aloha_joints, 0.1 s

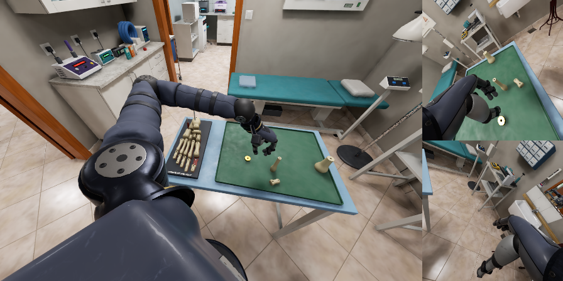R joints 40 124 -41 121 100 -45 23, 384 -492 284, 0 0 -100, 99 -17 0, 96, tips 15 -12 123, 21 106 124, 4 106 125, -13 107 122, -28 104 102. L joints 82 67 -90 123 68 -51 27, 479 204 138, -1 0 -100, -82 57 1, 21, tips 15 -29 124, 24 -65 125, 7 -65 126, -9 -40 66, -21 -39 60. Torso joints 721. Base. Head 51 48. Camera 101 61 591, 43 52 -74, 77 -63 0
[1.436, 1.175, -1.578, 2.147, 1.185, -0.897, 0.471, 0.22, 0.015, -0.029, 0.124, 0.024, -0.065, 0.125, 0.007, -0.065, 0.126, -0.009, -0.040, 0.066, -0.021, -0.039, 0.060, 0.697, 2.163, -0.723, 2.114, 1.746, -0.786, 0.402, 1.00, 0.015, -0.012, 0.123, 0.021, 0.106, 0.124, 0.004, 0.106, 0.125, -0.013, 0.107, 0.122, -0.028, 0.104, 0.102, 0.721, 0.000, 0.000, 0.000, 0.884, 0.831]

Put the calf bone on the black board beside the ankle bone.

[1.463, 0.990, -1.581, 2.027, 1.119, -0.946, 0.607, 0.22, 0.015, -0.028, 0.124, 0.024, -0.065, 0.125, 0.007, -0.066, 0.126, -0.009, -0.040, 0.066, -0.021, -0.039, 0.059, 0.699, 2.164, -0.721, 2.112, 1.752, -0.790, 0.399, 1.00, 0.015, -0.012, 0.123, 0.021, 0.106, 0.124, 0.004, 0.106, 0.125, -0.013, 0.107, 0.122, -0.028, 0.104, 0.102, 0.720, 0.000, 0.000, 0.000, 0.882, 0.831]
